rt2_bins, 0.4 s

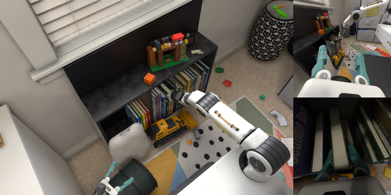R 679 -249 327, 82 0 -57, 0 -100 0, 26. L 337 246 619, 28 -96 -7, -92 -24 -32, 72. Camera 64 267 1468, 48 -29 -83, -58 -81 -6

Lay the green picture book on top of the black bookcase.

0 121 128 140 128 128 128 255 128 128 128 128 128 128 0
